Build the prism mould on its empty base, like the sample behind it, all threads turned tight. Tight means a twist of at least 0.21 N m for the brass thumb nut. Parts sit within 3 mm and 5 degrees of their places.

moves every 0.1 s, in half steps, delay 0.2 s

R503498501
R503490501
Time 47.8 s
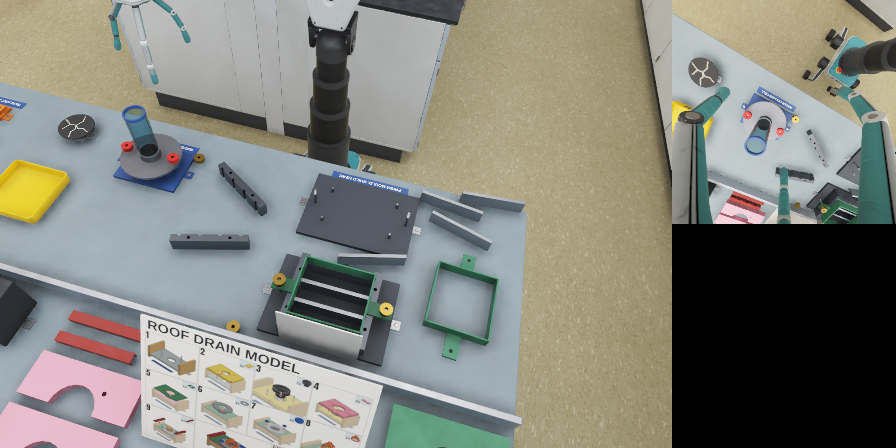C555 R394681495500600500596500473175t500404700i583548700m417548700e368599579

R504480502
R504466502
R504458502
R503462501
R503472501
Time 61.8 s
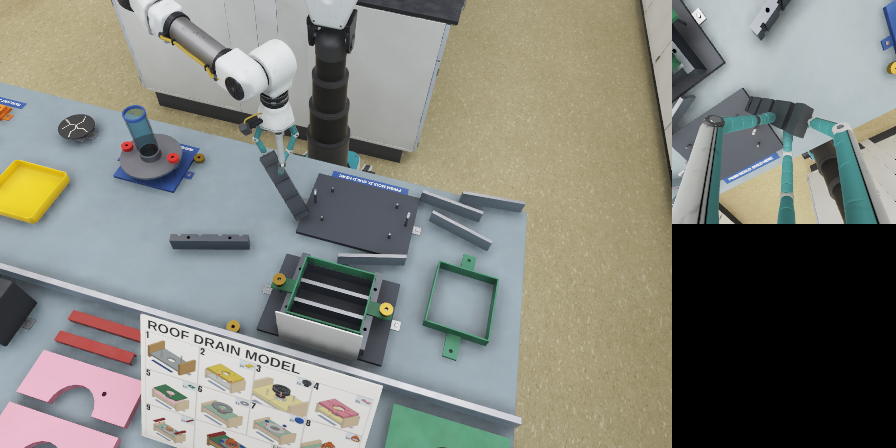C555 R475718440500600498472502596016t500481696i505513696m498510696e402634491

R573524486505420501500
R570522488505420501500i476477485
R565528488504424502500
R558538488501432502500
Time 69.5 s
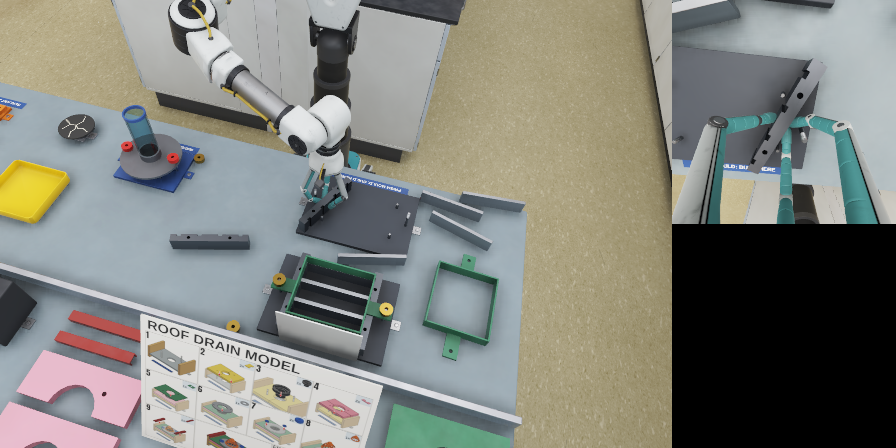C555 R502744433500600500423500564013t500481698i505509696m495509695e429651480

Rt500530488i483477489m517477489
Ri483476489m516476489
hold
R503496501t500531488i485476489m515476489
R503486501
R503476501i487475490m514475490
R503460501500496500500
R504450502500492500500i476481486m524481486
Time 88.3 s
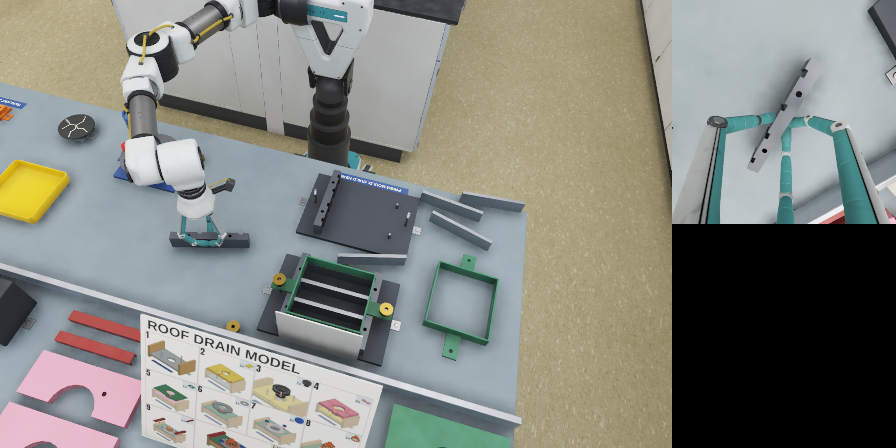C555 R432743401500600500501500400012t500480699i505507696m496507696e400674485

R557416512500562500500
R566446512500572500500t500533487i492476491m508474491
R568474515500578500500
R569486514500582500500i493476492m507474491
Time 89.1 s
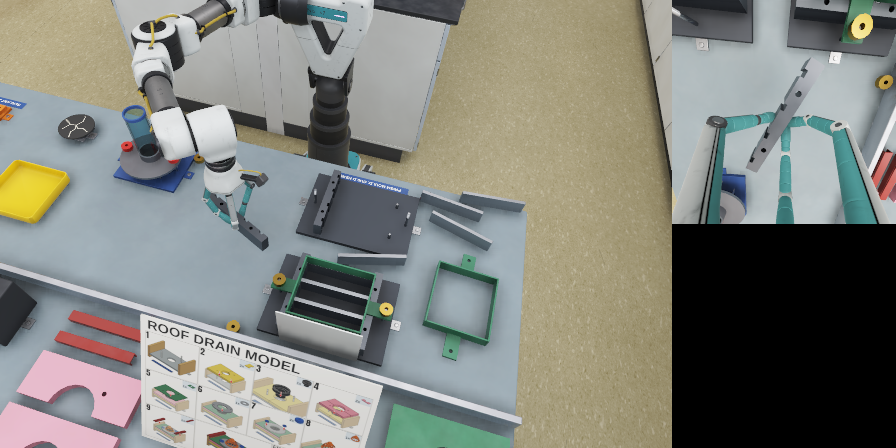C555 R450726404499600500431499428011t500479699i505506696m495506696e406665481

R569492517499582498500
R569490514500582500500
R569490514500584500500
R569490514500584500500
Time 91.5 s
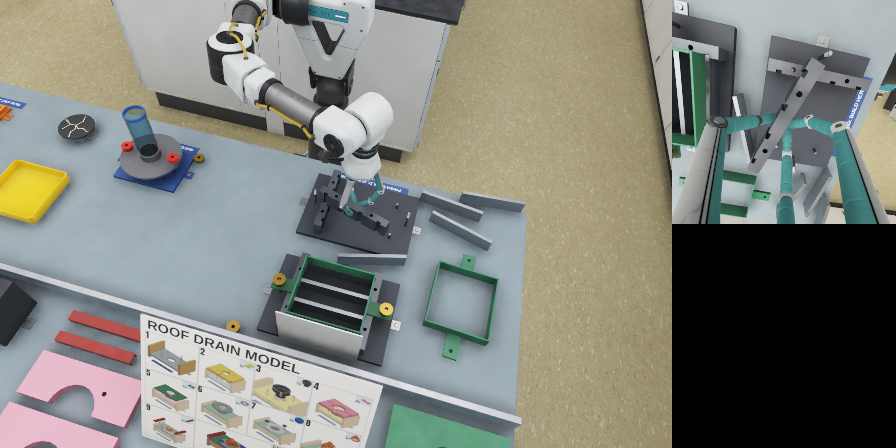C555 R522726417500600500561500579011t500481699i504508696m496508696e449661469

R568492515498582501500
R568492515500582500500
R568492515500582500500
R566496516499582498500
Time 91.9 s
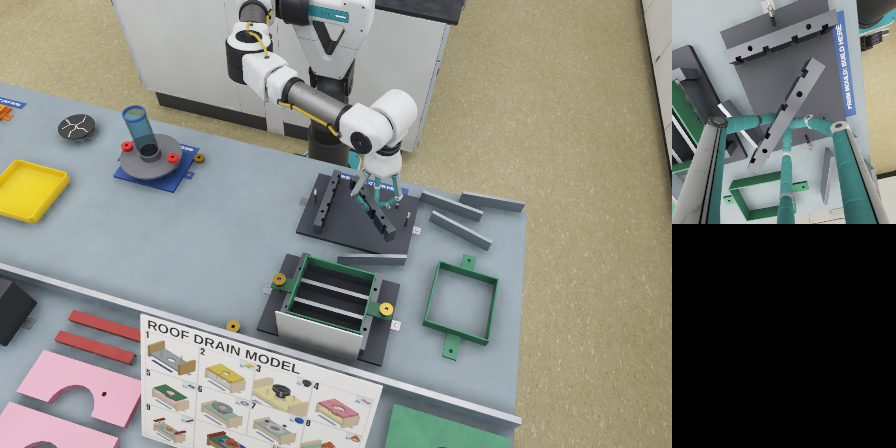C555 R533726419499600500592501539011t500481699i504508696m496508696e459661469

R560504515498574501500i479478485m521477485
R549516512498562501500
R537526510500546500500
R523536507499532498500i478482486m523481485
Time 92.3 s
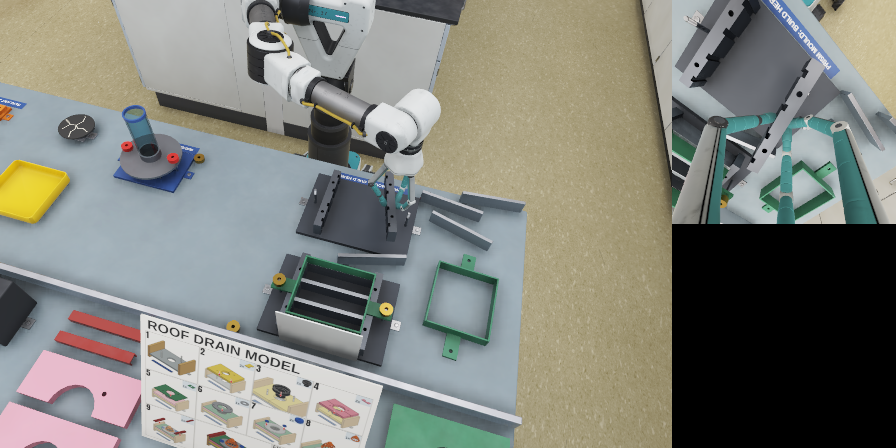C555 R546728421499600500599501488011t500481699i504507696m496507696e472661471

R513532506499518498500
R505522504
R500508504500502500500
hold
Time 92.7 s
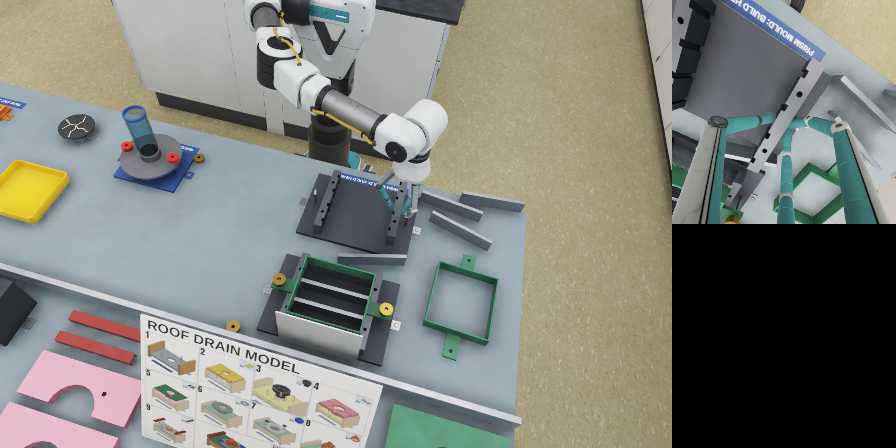C555 R549736422500600500596500474011t500481699i504508696m496508696e474665471

hold
hold
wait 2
R496490505
R494488506
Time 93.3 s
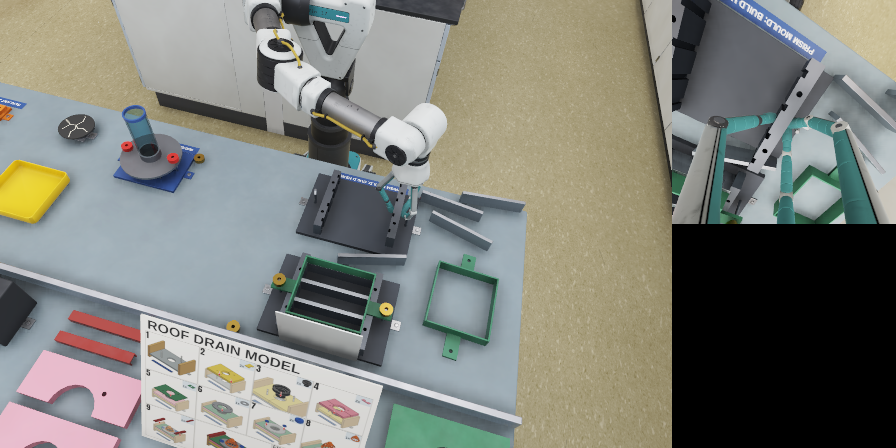C555 R549737422500600500596500474011t500481699i504508696m496508696e474666471

hold
hold
hold
hold
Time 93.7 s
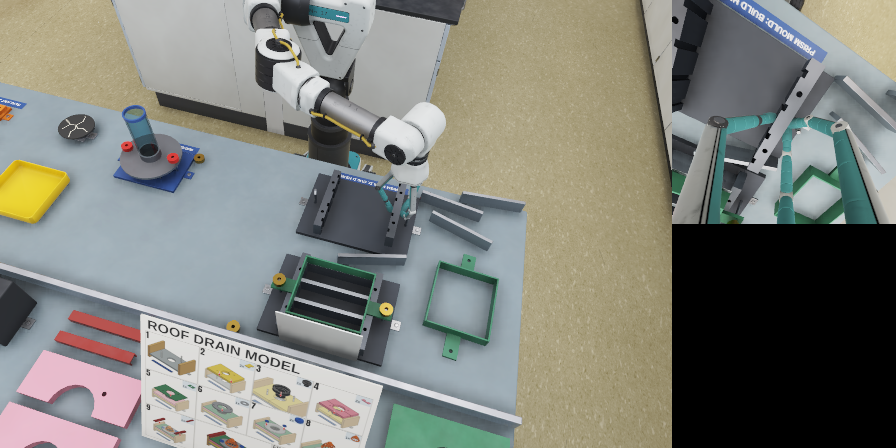C555 R549736422500600500596500474011t500481699i504508696m496508696e473666470

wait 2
R497496502503500501500
R497502502505502501500
R497508502
R498510504
R498508504
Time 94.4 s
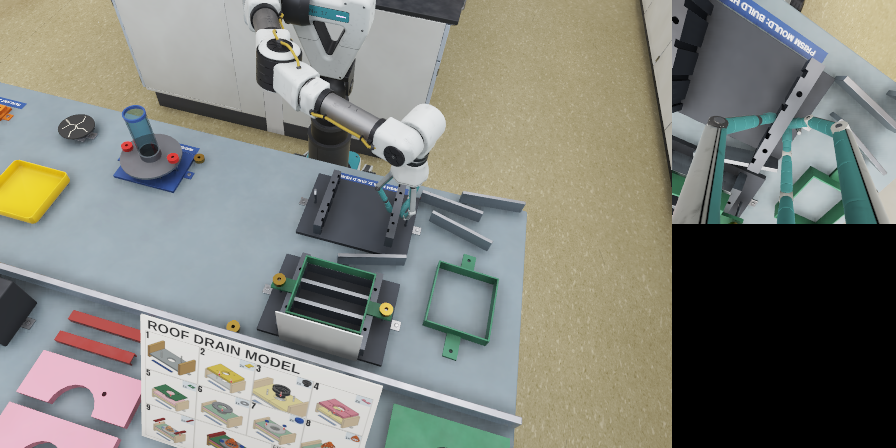C555 R549737422500600501596501473011t500481699i504508696m496508696e474666470

R498506504
hold
hold
R498490504
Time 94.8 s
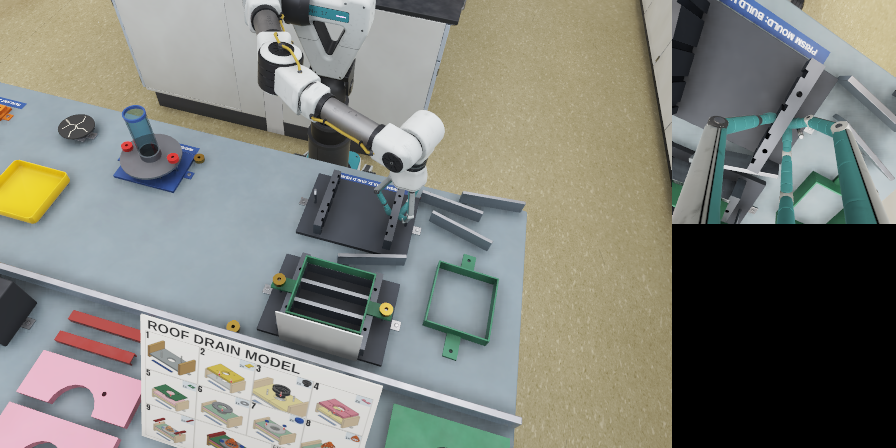C555 R548740422499600503596501473012t500481699i504508696m496508696e474668470

hold
hold
hold
hold
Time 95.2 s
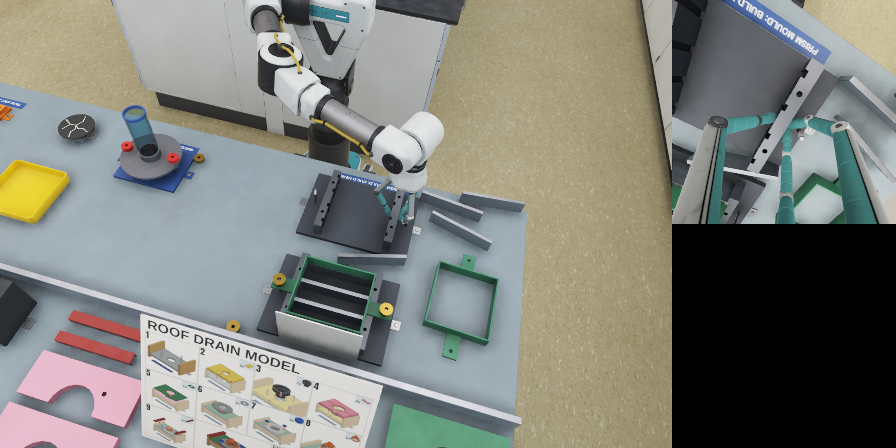C555 R548741422500600502596501473012t500481699i504508696m496508696e474668470

hold
R498496504
R498500504
R498504504
R498508504t500523492i483485490m518484489
Rt500508498i494495497m506495497
Rt500499500i501500500m499500500
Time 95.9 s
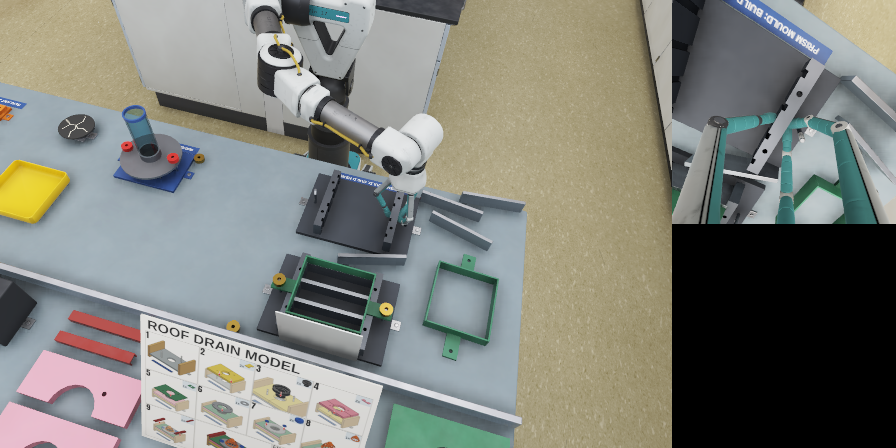C555 R548742422500600502596501473012t500481699i504508696m496508696e474669470

Rt500499500i501500500m499500500
Rt500498500i502500500m499500500
Rt500498500i502500500m499500500
Rt500494500i508502501m493502501
Rt500492500i516504502m483505502
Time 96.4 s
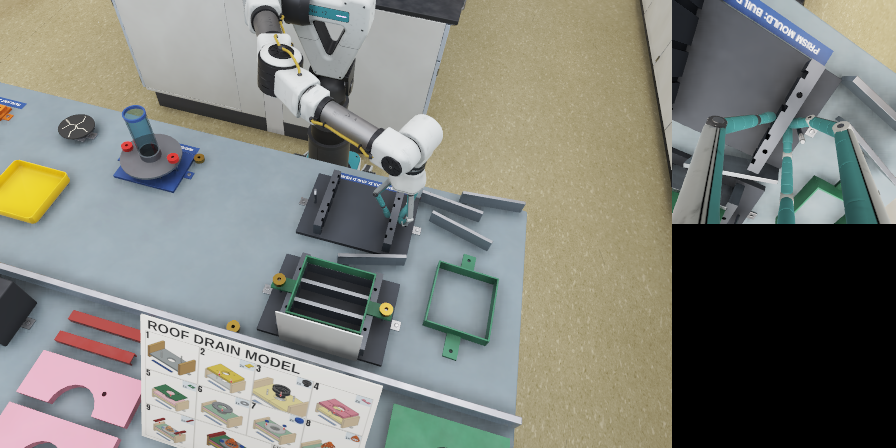C555 R548743422499600502596501473017t500479699i506510696m494510697e474670470

Rt500495500i519504502m480504502
Rt500499501i511502502m488502502
Ri503500501m497500501
hold
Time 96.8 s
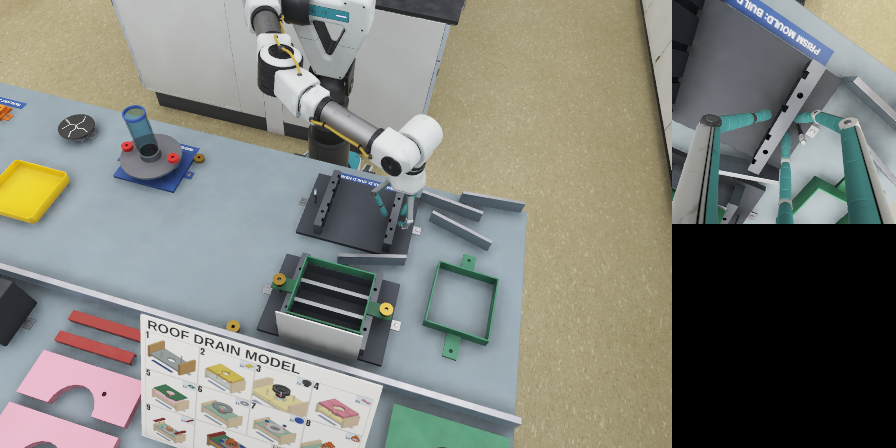C555 R548743422499600503596501473039t500471699i520513698m480514699e474670470

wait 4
R501498502
R503500501
hold
hold
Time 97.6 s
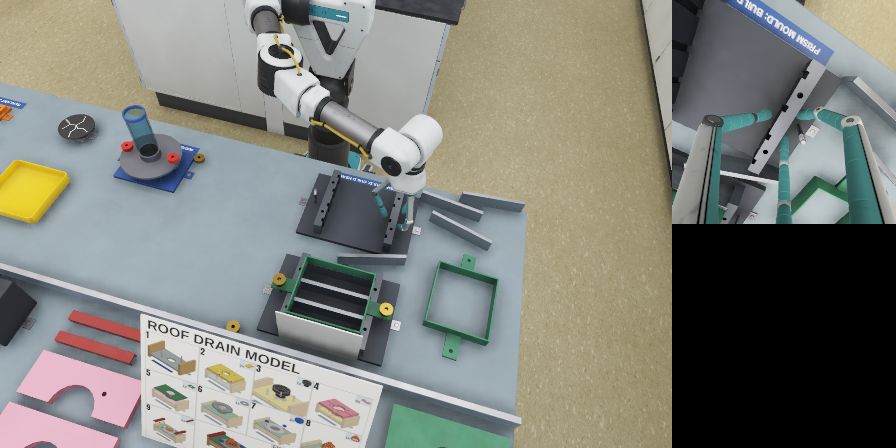C555 R548743422499600502596501473042t500472700i524513699m477514699e474670470

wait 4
R499486503
R499472503
R499446503
R501424502
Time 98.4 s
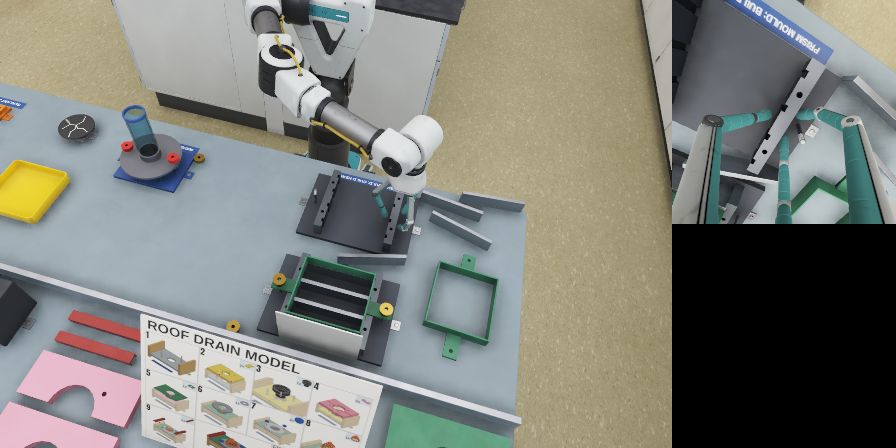C555 R548743422499600503596501473042t500472700i524513699m477514699e475670470

R501408502e511448510
R498406501e512426516
R497432502e508440514
Re503466510
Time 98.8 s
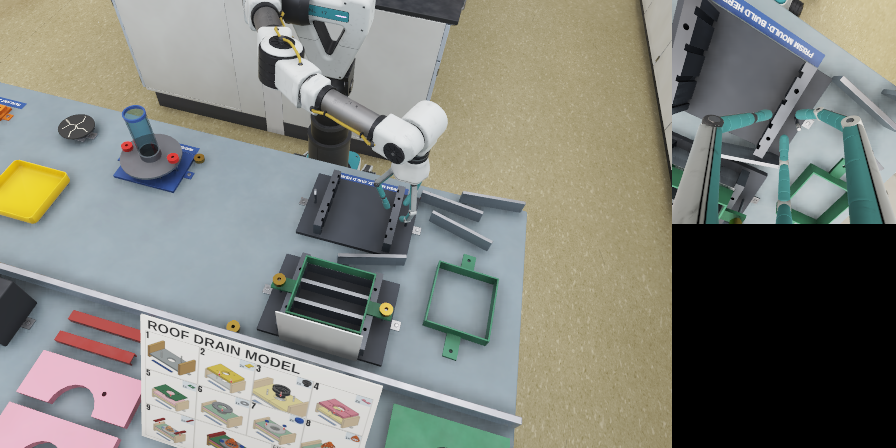C555 R548731422500600502596501473042t500472700i524513699m477514699e475663471

hold
R500498500
hold
hold
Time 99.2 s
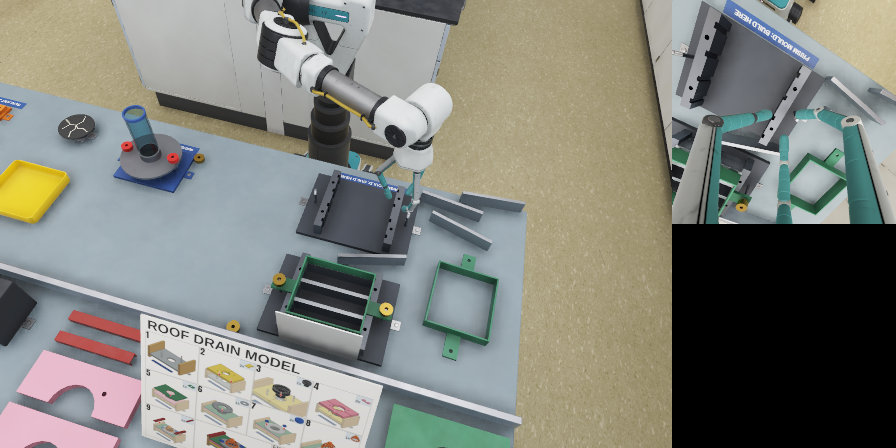C555 R548723422499600502596501473042t500472700i523513699m477514699e476655473

hold
R498498508499494498500t500504500i498499501m502498500
R495498515499484498500t500504499i497499500m503498499
R489498525499466498500t500511497i487493496m513492496
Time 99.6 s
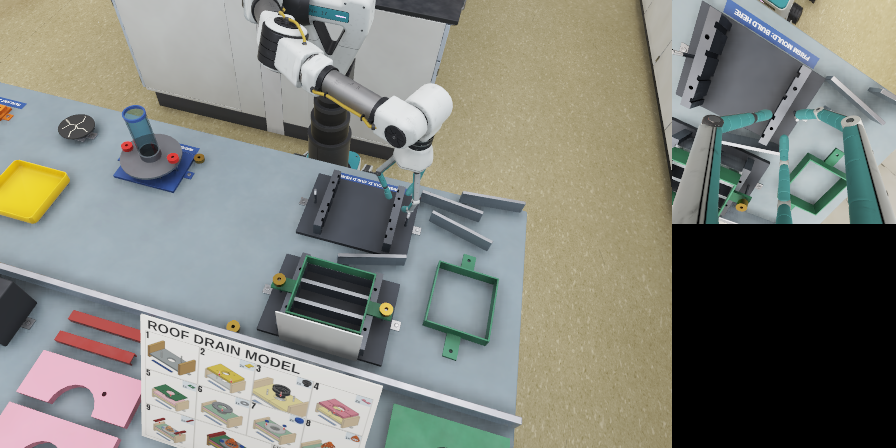C555 R548723422499600502596501473042t500472700i523513699m477514699e476655473

R486498534500448500500t500501500i499499500m501500500
R482498548500430500500t500508498i490494497m509495498
R480498556499418498500t500496501i505502502m495503502
R478498560499412498500t500497501i503502501
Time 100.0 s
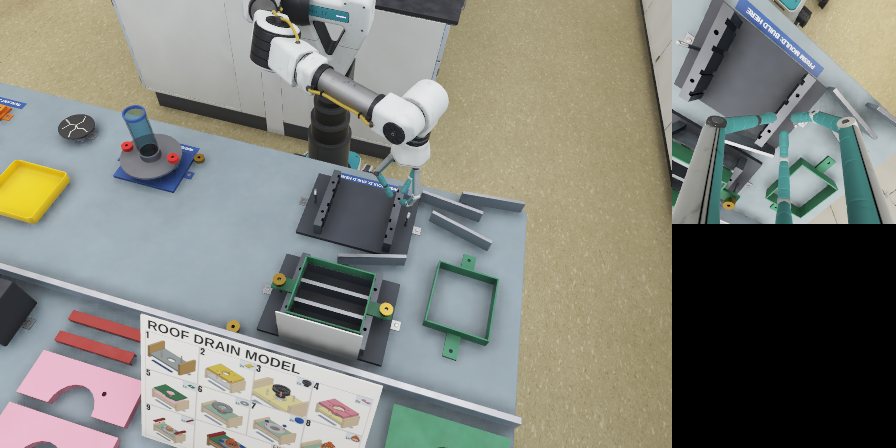C555 R547723425500600502600500490023t500481698i515509697m485509697e471654472

R476498561499410498500
R478498560499410498500m498501501
R479498562500408500500
R479500562500408500500
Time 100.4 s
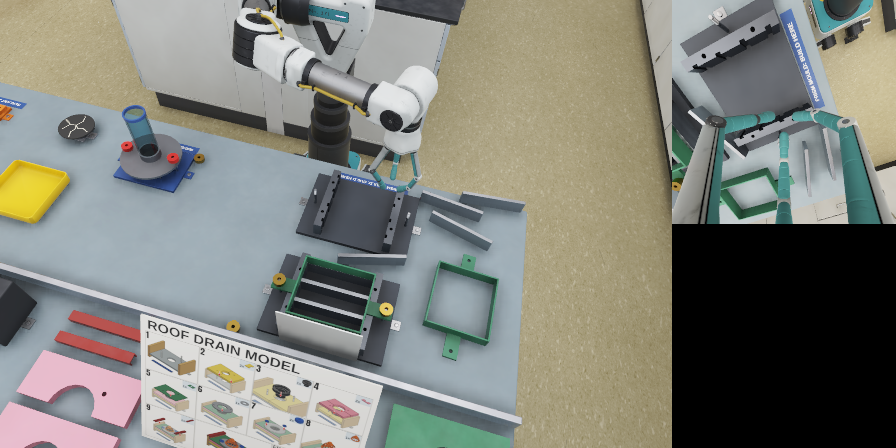C555 R542723436500600501588500547032t500477700i519511699m481511699e459652471

R479504562500410500500
R480512556500416500500
R481522549500426500500
R490532537500446500500
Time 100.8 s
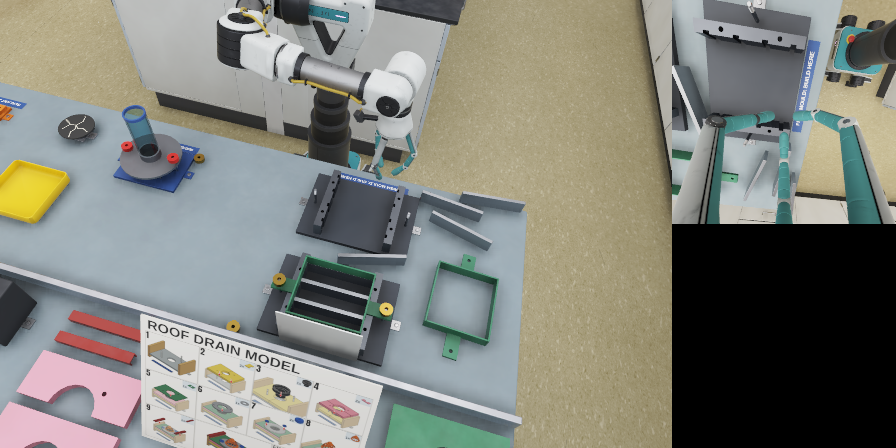C555 R539723445500600500555500584033t500477700i519511699m480512700e453653471

R494536525500466500500
R498530513
R500520504
hold
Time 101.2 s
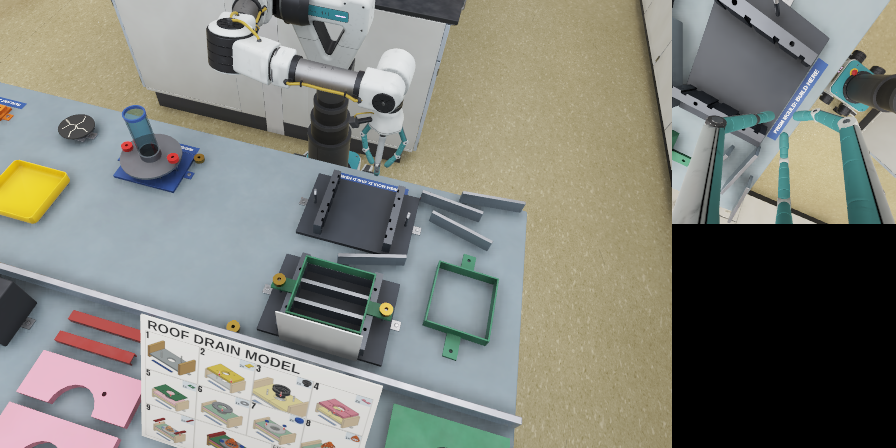C555 R536729453501600500520500598033t500477700i519511699m480512700e448657470

hold
hold
hold
hold
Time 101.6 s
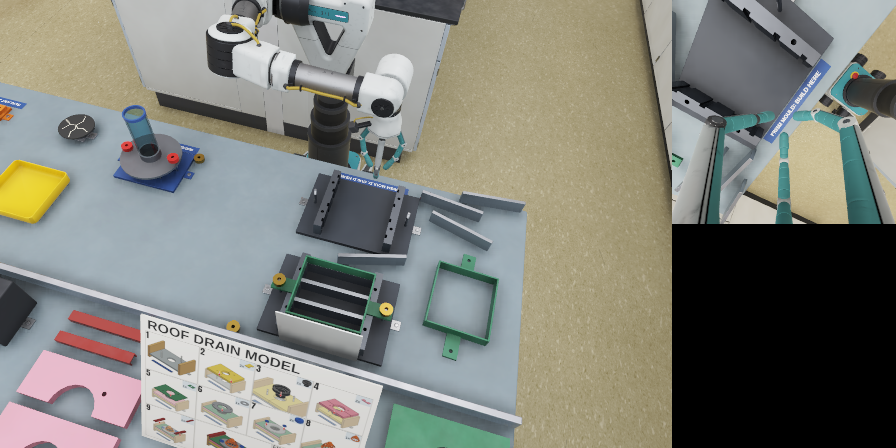C555 R536731453501600500519500598033t500477700i519511699m480512700e448657470

hold
R504500502
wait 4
B499506500
B498516500
B496528500
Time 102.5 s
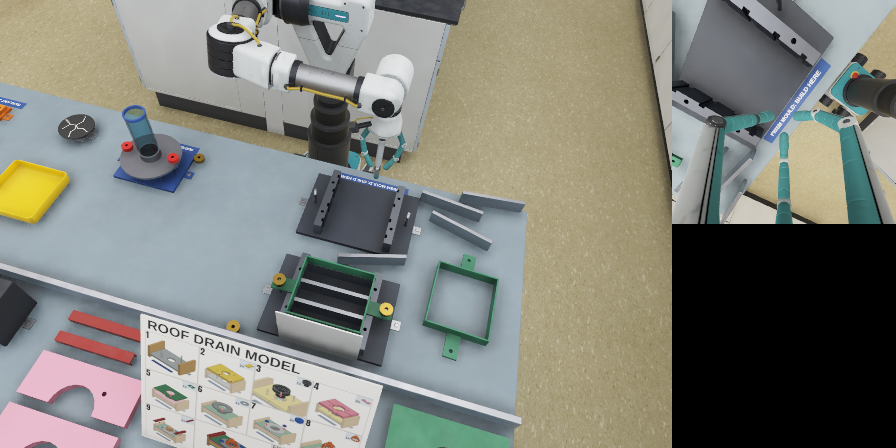C555 R536731453501600500519500598033t500477700i519511699m480512700e449657470

B494539500
B492548500
B492555500
B491560500
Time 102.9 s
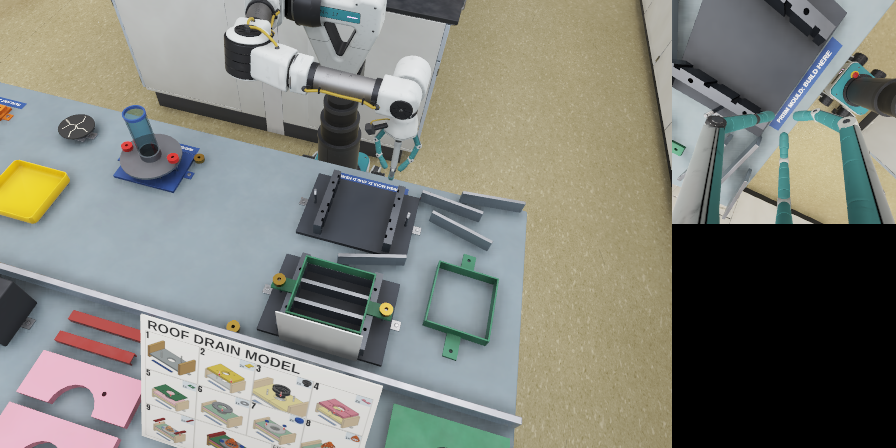C555 R549731452501600500519500598033t500477700i519511699m480512700e461658469

B490563500
B490565500
B490565501
B490563501
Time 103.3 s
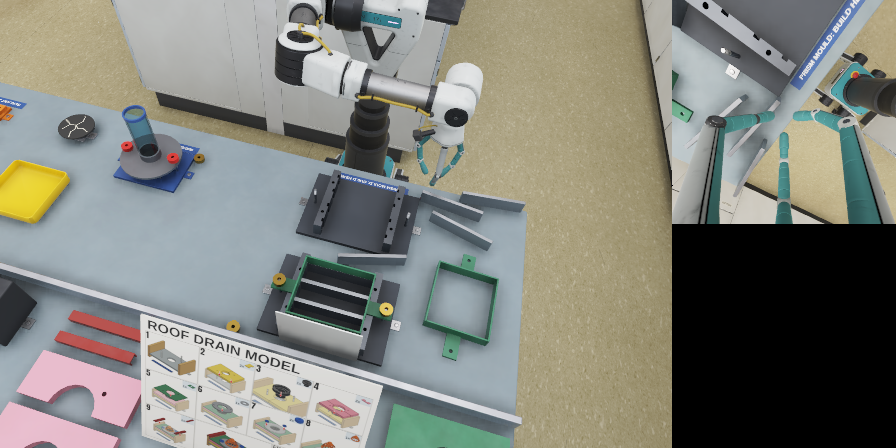C555 R580732448500600500519500598033t500477700i519511699m480512700e493657465

B491558500
B493552500
B494544500
B494535500
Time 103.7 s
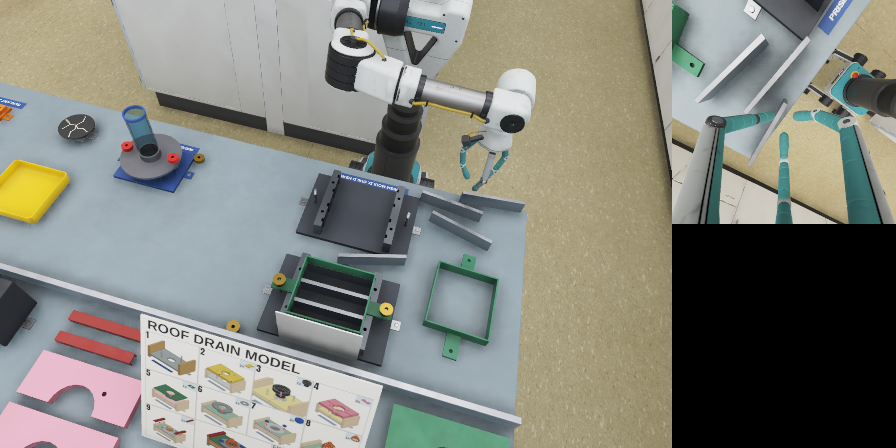C555 R603732445500600500519500598033t500477700i519511699m480512700e512657462

B496524500
B498513500
hold
hold
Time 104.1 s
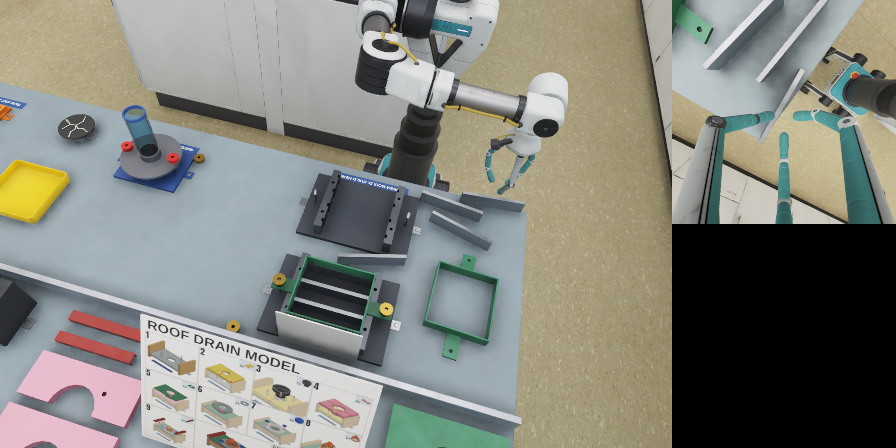C555 R618732443500600500519500598033t500477700i519511699m480512700e527657461

hold
hold
hold
B500500500
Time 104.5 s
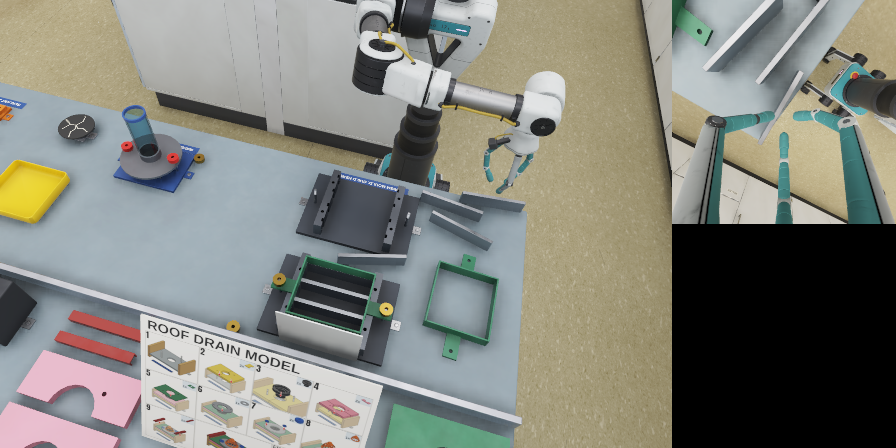C555 R616731444501600500519500598033t500477700i519511699m480512700e528657461

R501498502
hold
hold
hold
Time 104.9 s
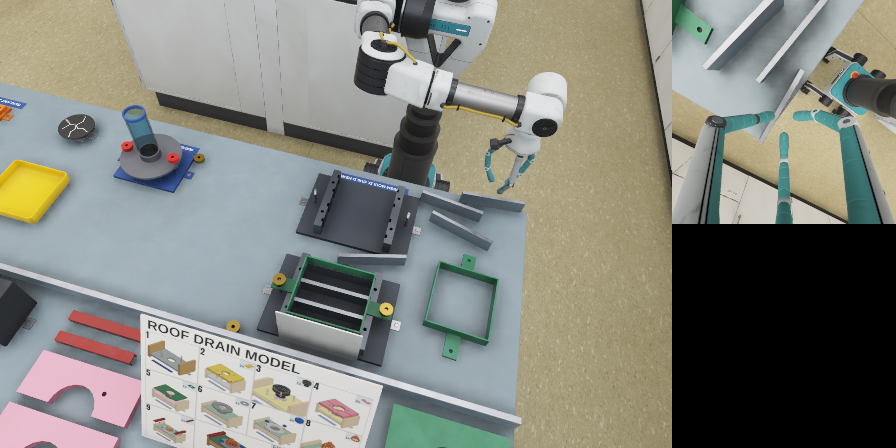C555 R616731443501600500519500598033t500477700i519511699m480512700e529657460

hold
R503510501
R502522499
R501544495
R502558492
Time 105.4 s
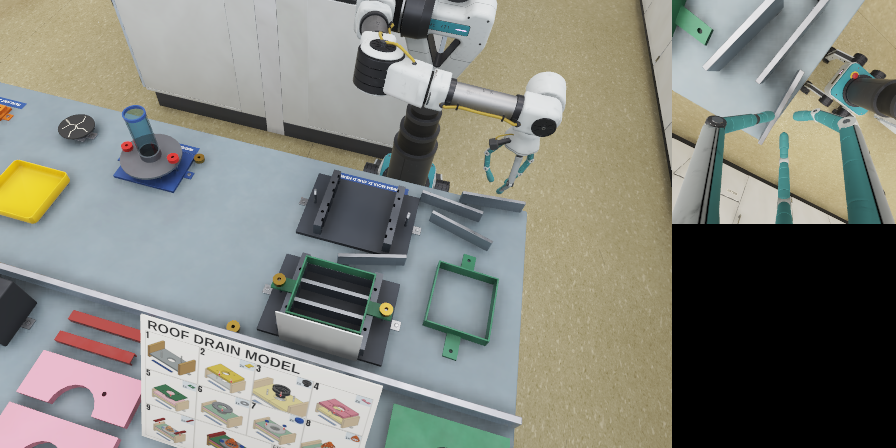C555 R616732443501600500519500598033t500477700i519511699m480512700e528657460

R502560492
R501552495499500503500
R501534497
R502520499
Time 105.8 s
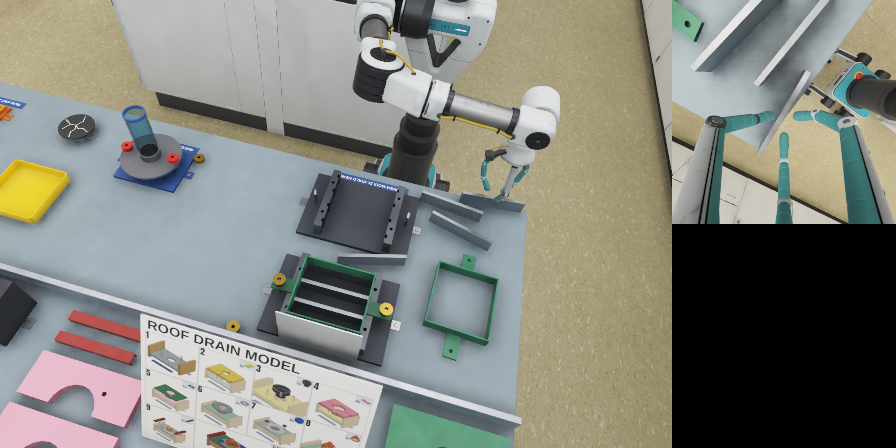C555 R616741442500600500519500598033t500477700i519511699m480512700e529662460

R500508500500500500500
R500502500
hold
Rt500503500i498499500m503498500
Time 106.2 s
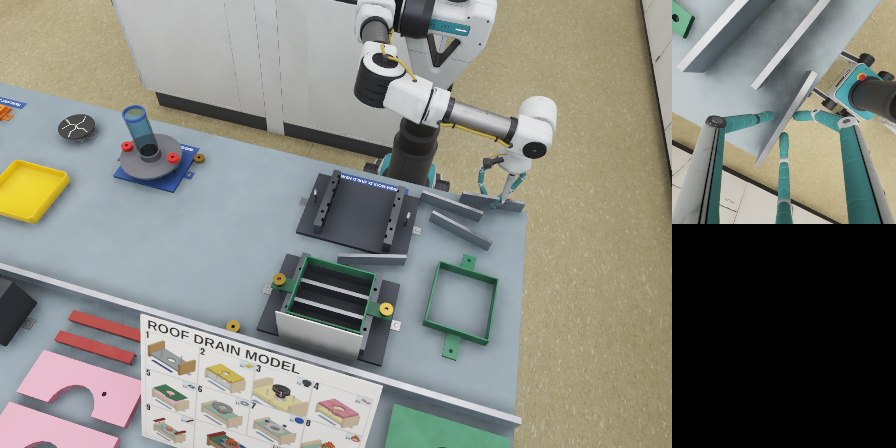C555 R616746441499600500519500598033t500477700i519511699m480512700e530665459

Rt500505500i496498500m504497500
Rt500505500m504497500
Rt500505500i497498500m505497500
Rt500504500i497498500
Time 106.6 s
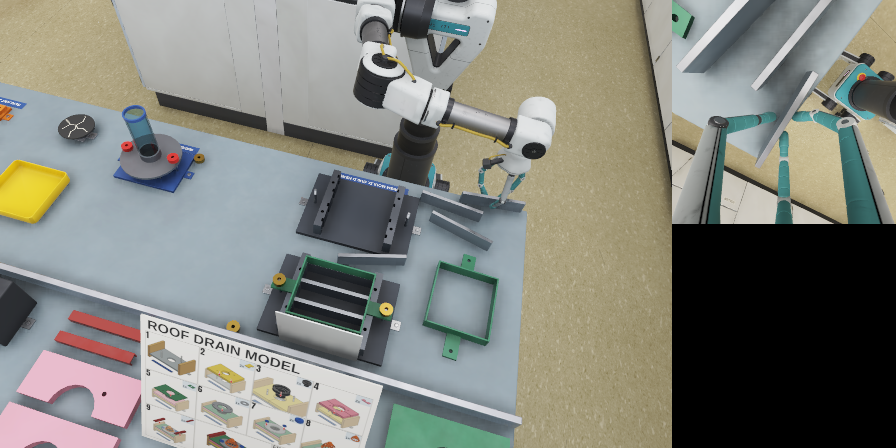C555 R616746441500600500519500598026t500481700i517510699m483509700e530665459

Rt500504499i496498499m505498498
Rt500511496i486492495m514492494
Rt500518493i478487491m523487490
Rt500521492i476485489m524484489
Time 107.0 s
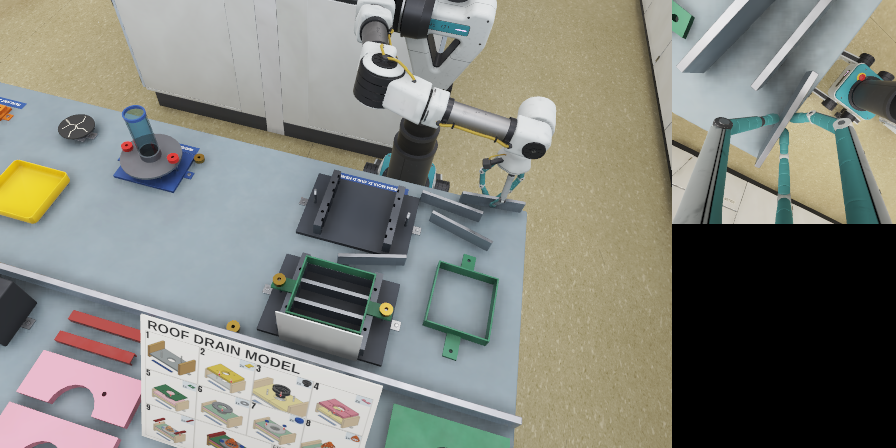C555 R616746441500600500519500598016t500486699i513508699m488508699e530665459

Rt500524490i481485490m519484490
Rt500524490i481484490m518484490
Ri482484490m518483490
Ri482483490m518482490
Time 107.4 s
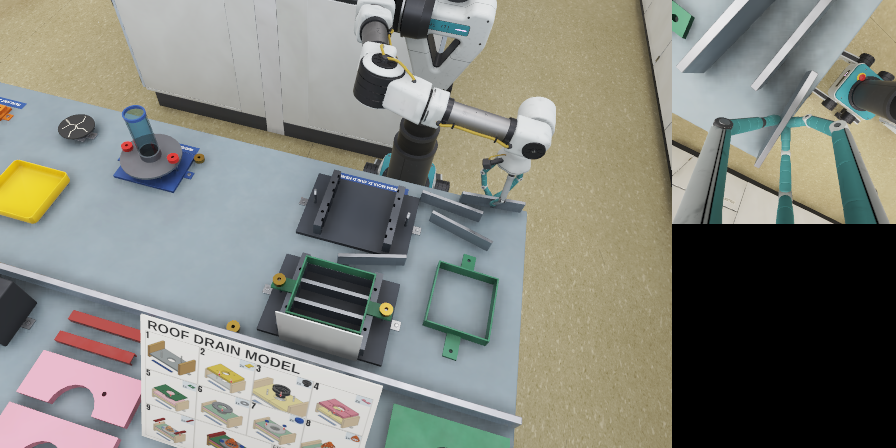C555 R616746441500600500519500598004t500488698i505506696m496506696e530665459

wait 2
R501484502t500523491i483482490m517481490
R500468500
R493438500i483482490m516480490
R480412498
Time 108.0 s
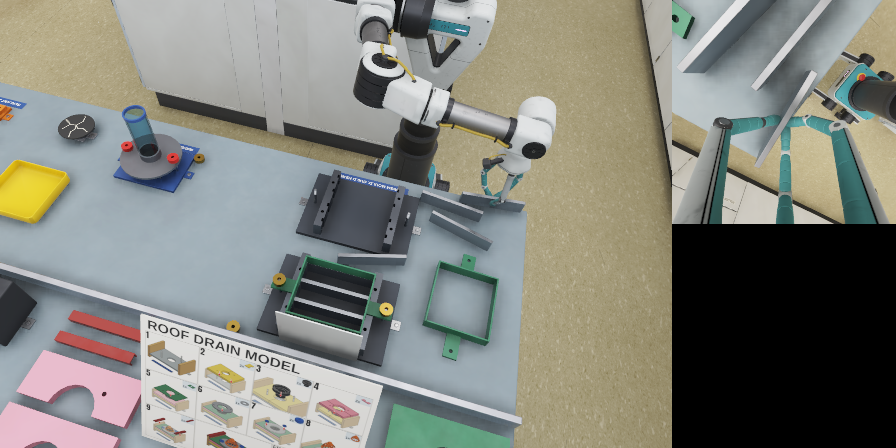C555 R616745441500600500519500598004t500488698i505505697m497505697e529665459

R448396492499500498500i484482490m515480490
R415402486499502498500
R383428480499504498500
R364458477501504497500i485482491m514480490
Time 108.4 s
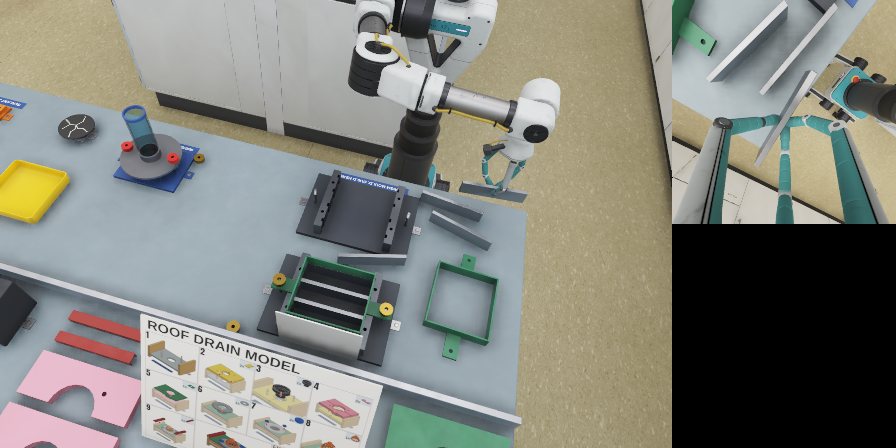C555 R611731440500600500519500598004t500487698i505504697m496504697e526658460

R355478473501504497500
R352490472501504497500
R352494472499504498500t500525490i486482491m513480490
R353496474499504498500
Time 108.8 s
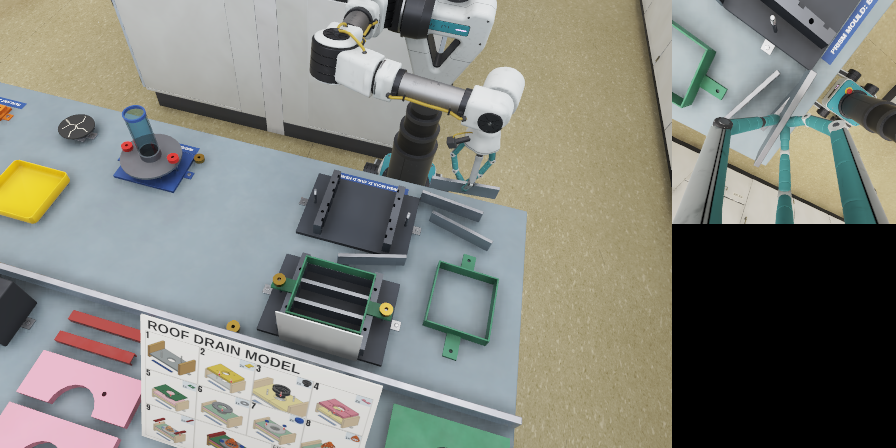C555 R587724435502600500521500598004t500487698i505504697m496504697e504655466

R353494474499504498500i487481491
R355496473499504498500
R355496473499504498500i488481491m512479491
R358498474499504498500
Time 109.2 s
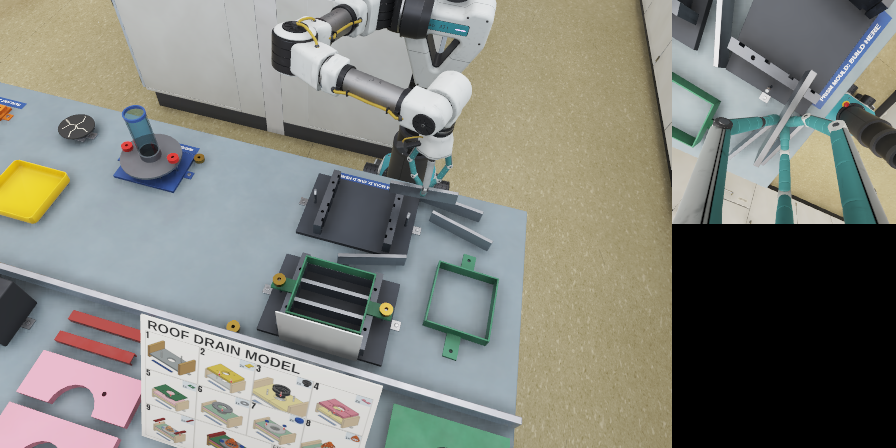C555 R560724430504600499524500597004t500487698i505504697m496504697e483658475

R371500475499502498500e432516558
R389504478499502498500e447512548
R415512484t500526489i489481491m510479491e462512537
R442516489
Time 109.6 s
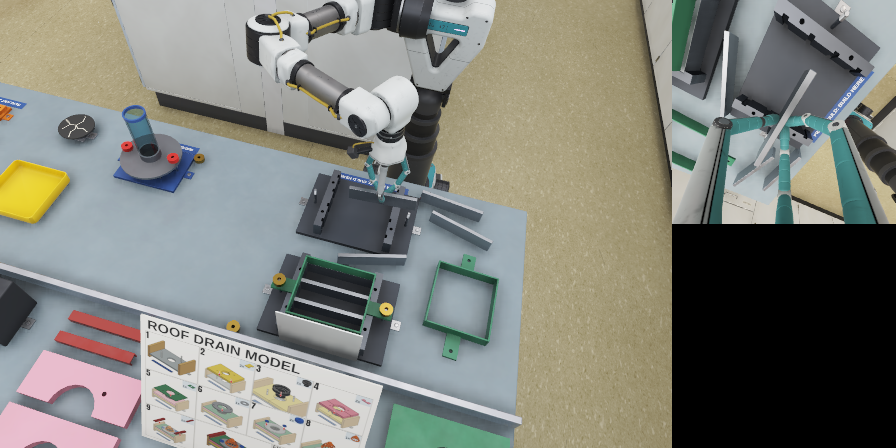C555 R535725425506600499526500597004t500486699i505503697m496503697e468661486

R469514495
R487510498i490482492m509479491
hold
hold
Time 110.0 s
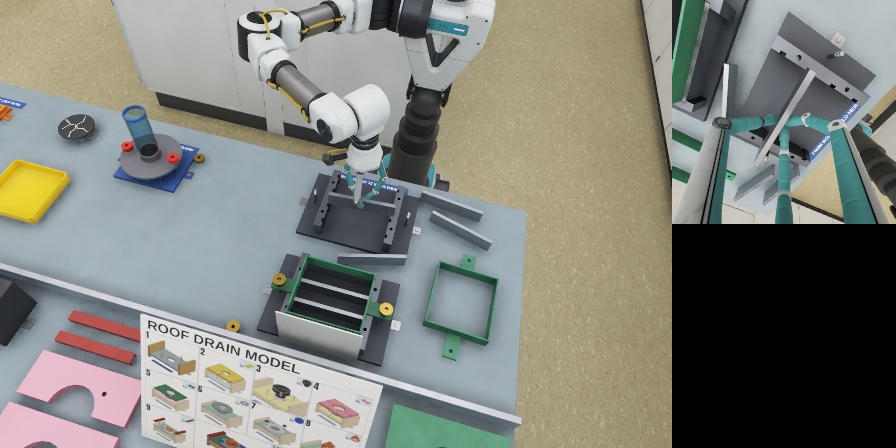C555 R524728423507600499526500597004t500486698i505503697m496503697e462663491

Ri491481492m509480492
R504494502
hold
hold
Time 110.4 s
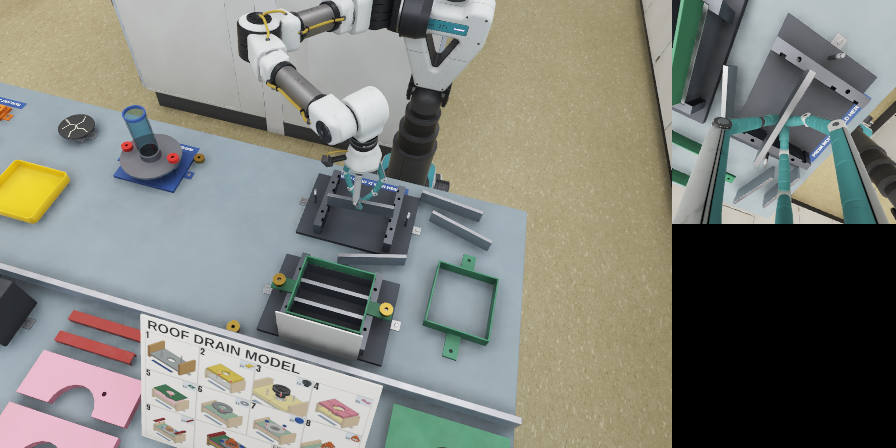C555 R524729423506600498526500597004t500486699i505503697m496503697e462664492

hold
hold
R504494502
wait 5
R502500503499504498500t500532486i486478490m513477490
R502506503t500533485i485478489m514477489
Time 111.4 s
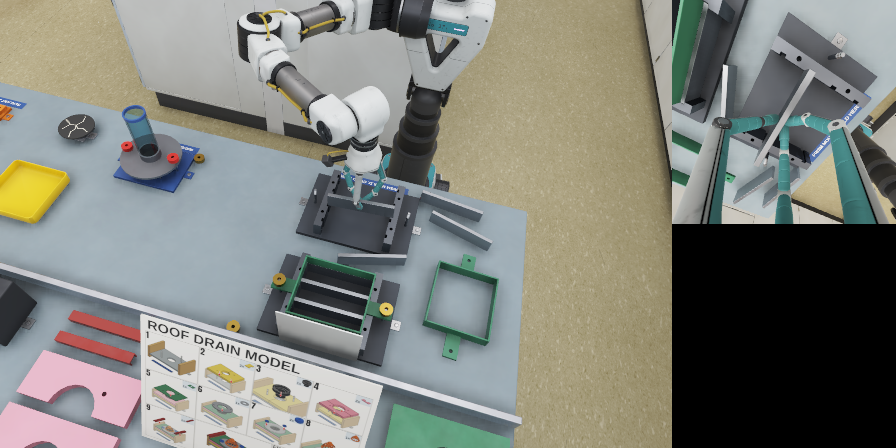C555 R524729423506600498526500597004t500486699i505503697m496503697e462664492

R500510504497504499500m514476489
R502510503497502499500i486477489
R503506505
R504500507
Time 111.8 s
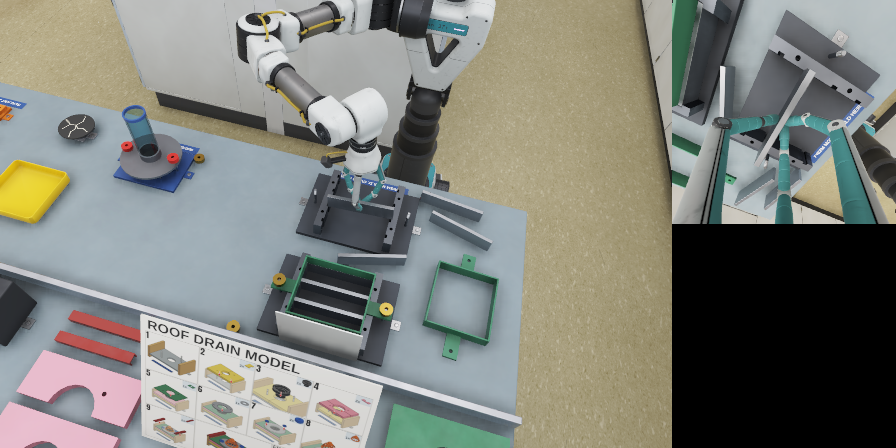C555 R524731423507600497528501596003t500486698i505503697m496503697e462665492

R503496510m512476489
R505496511
R502496508501500502500
R502498503501500506500
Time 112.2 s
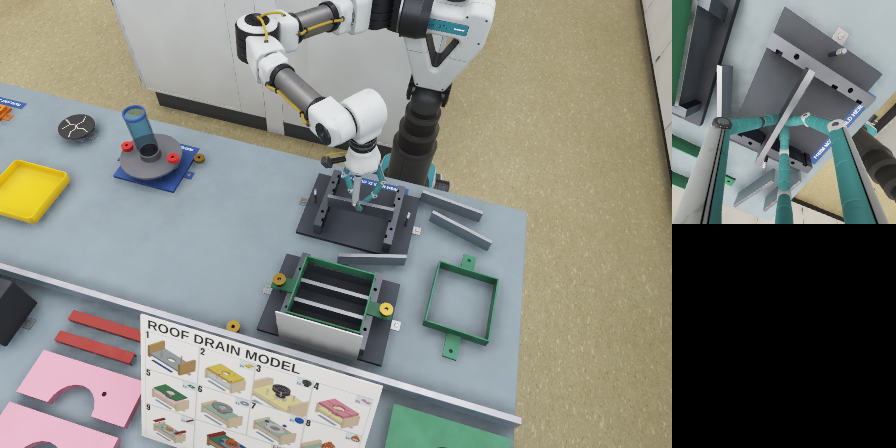C555 R525732424507600497528501596003t500486698i505503697m496503697e461666493

R502500499502500511500
R501500495504500514500
R501500495503500512500
R501500495503500510500
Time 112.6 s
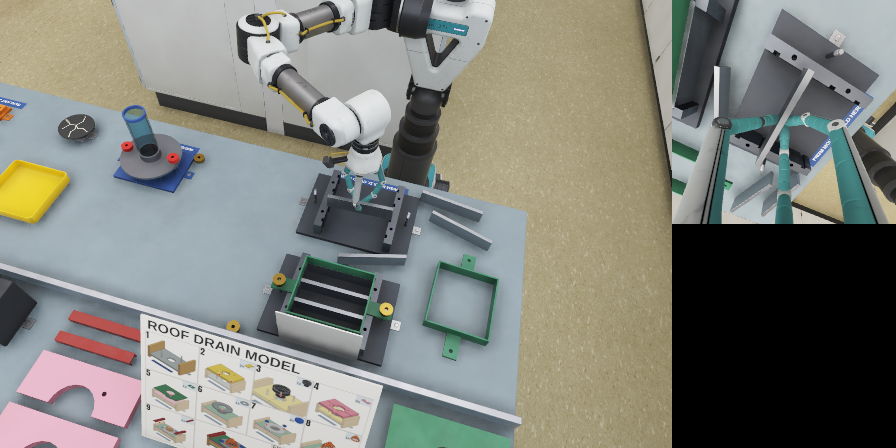C555 R524733424502600498528501596003t500486698i505502697m496503697e463665491

R502500499501500506500
R505498504500500504500
R505498509
R505498511499500503500
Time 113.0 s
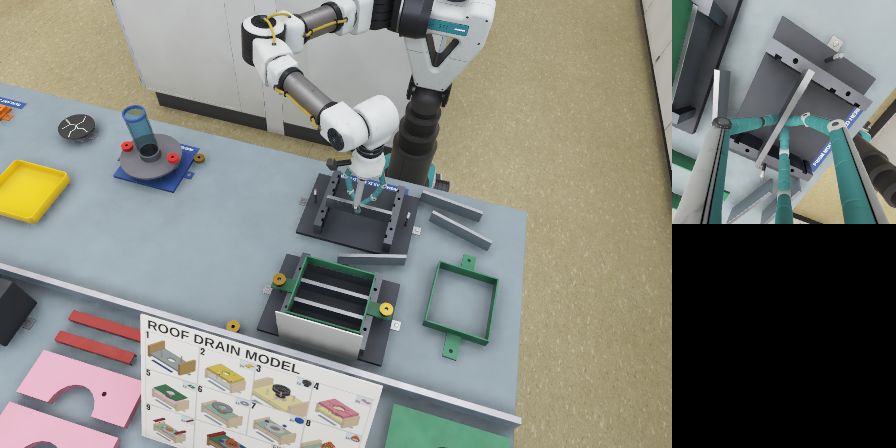C555 R524734424498600500528500596003t500486698i505502697m496503697e465664489

R503498505
R502498499
R501498495
R501500495
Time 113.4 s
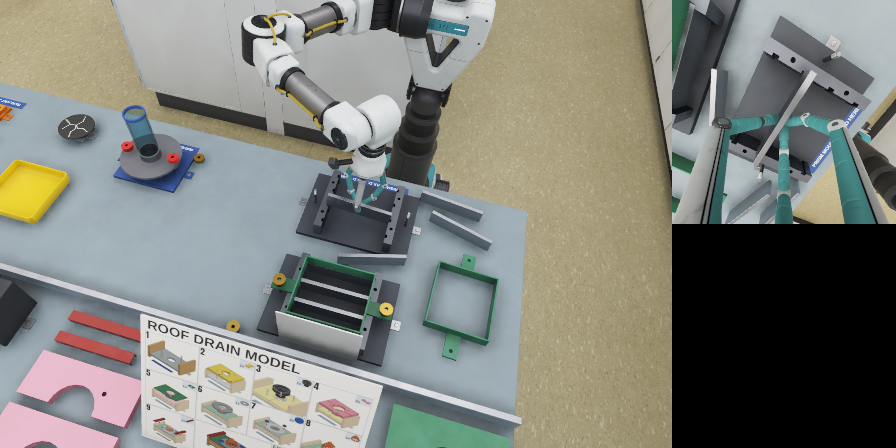C555 R524734424497600500528501596003t500486698i505502697m496502697e465664489

R502502499498500497500
R504504502499500494500
R502504503499500494500
R504500502498500497500i487477490
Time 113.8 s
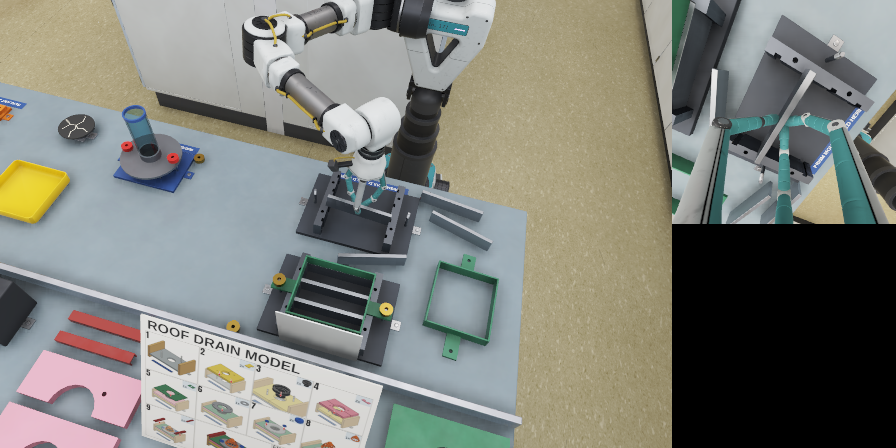C555 R524735424498600500528501596003t500486698i505502697m496503697e465664488

hold
R504494502
hold
hold
